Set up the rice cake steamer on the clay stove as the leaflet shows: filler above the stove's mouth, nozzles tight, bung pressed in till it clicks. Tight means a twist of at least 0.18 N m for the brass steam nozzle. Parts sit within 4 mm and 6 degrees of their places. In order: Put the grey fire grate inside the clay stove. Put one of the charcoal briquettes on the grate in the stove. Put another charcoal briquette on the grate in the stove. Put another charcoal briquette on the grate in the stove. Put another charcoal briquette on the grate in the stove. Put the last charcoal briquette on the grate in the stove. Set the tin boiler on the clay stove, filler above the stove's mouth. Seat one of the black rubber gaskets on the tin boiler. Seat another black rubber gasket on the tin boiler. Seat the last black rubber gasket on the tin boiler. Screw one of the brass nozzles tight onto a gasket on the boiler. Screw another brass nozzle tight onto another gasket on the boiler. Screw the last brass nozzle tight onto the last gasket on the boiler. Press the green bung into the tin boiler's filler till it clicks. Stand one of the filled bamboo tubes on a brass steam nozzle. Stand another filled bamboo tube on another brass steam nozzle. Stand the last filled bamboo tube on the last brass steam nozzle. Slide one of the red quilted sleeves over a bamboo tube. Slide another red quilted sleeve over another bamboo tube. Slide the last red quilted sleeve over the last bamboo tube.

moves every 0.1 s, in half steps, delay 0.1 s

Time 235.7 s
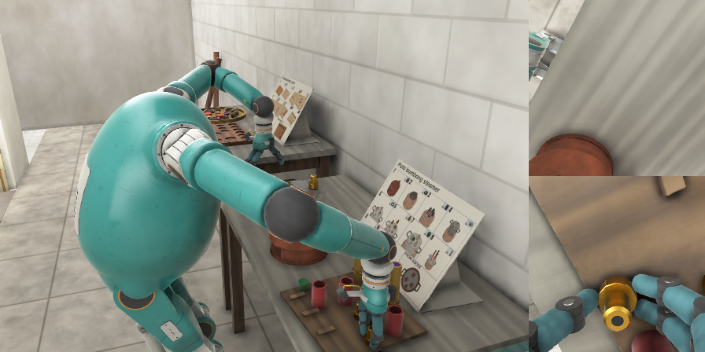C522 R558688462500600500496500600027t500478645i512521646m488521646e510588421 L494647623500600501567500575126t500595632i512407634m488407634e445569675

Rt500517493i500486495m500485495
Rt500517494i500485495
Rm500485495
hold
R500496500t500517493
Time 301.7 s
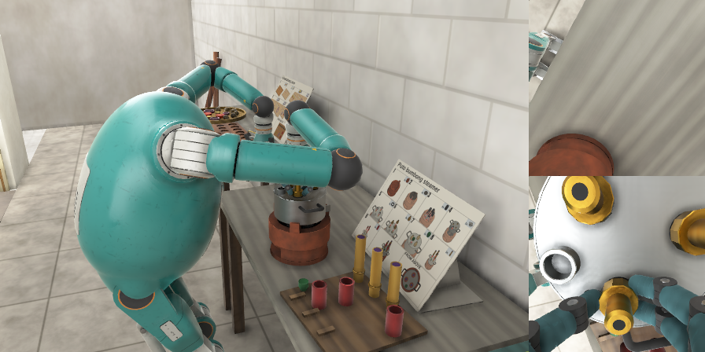C522 R520638561500600501600499509021t500480644i512517646m488519646e541595490 L494647623500600501567499575126t500595632i512407634m488407634e445569675

R502510496499530502500
R501510498498522499500
R501512498498516499500
R501510498499512502500
R502510496499512502500
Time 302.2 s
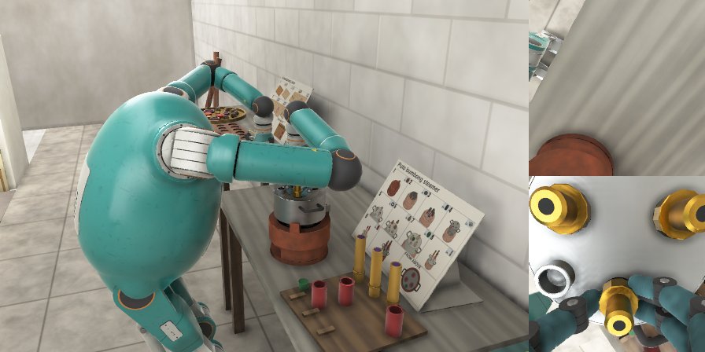C522 R520638561501600501599499488021t500480644i512517646m488519646e541596490 L494647623500600501567499575126t500595632i512407634m488407634e445569675

R500500500500498500500
hold
hold
hold
hold
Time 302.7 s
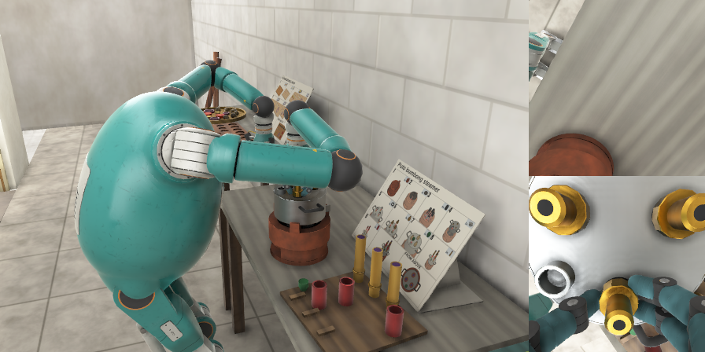C522 R520638561501600501599499487021t500480644i512517646m488519646e541596490 L494647623500600501567499575126t500595632i512407634m488407634e445569675

R500502500500502500500t500521491i500484494m500484494
Rt500508497i500494498m500494498
Rt500499500i500501500m500501500
Rt500498500i500502500m500502500
Rt500497500i500503500m500503500
Rt500497500i500503500m500503500
hold
Rt500499500i500504500m500501500
R500498500t500499500m500501500
R500482500i500503500e504476500
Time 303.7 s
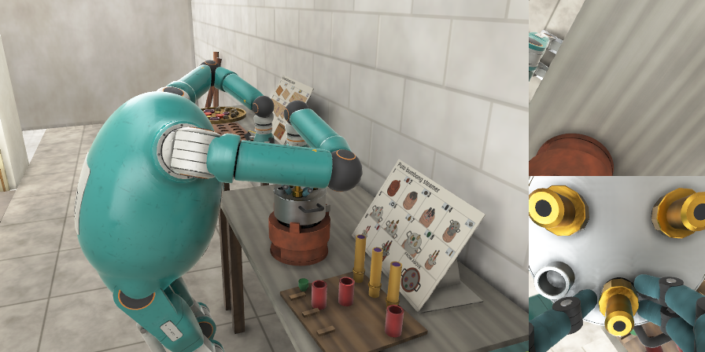C522 R520638561501600501599499487032t500475645i512523646m488524646e541596490 L494647623500600501567499575126t500595632i512407634m488407634e445569675

R502460501t500501501i500500501m500499501e507446499
R501436498t500504500i500497500m500497500e506418496
R501424492t500501500i500499500m500499500e503408488
R502444464499496502500e499424461
R502480434499494502500e497464431
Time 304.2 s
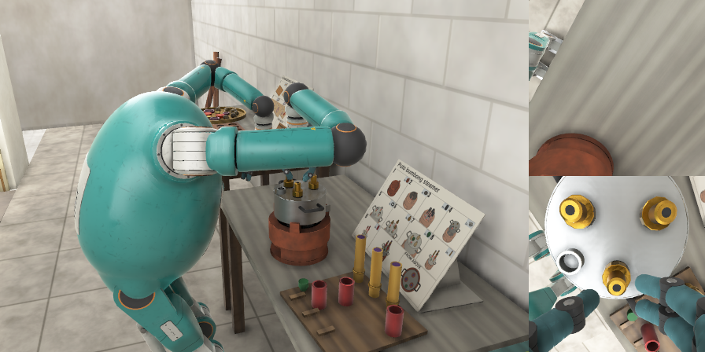C522 R520624560501600501599499487029t500477645i512523646m488523646e542580489 L494647623500600501567499575126t500595632i512407634m488407634e445569675

R504520419500494500500
R503552421500494500500
R502568425497494501500
R503572427497494501500
R503574427500494500500
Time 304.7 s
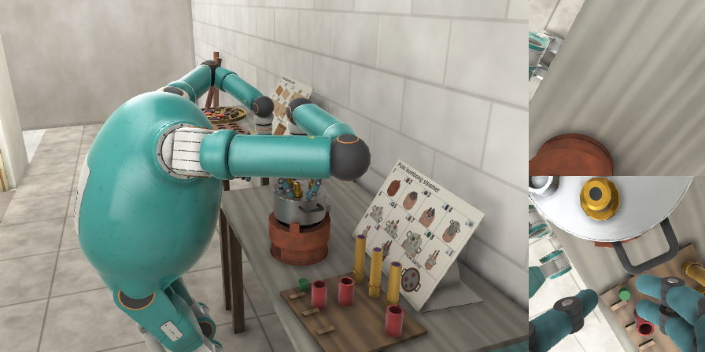C522 R521633539500600500600500492031t500476645i512523646m488523646e540580468 L494647623500600501567500575126t500595632i512407634m488407634e445569675

R503574427500494500500
R502576429499494502500e467536425
R502580434499494502500
R503584442498494499500
R503584451498494499500
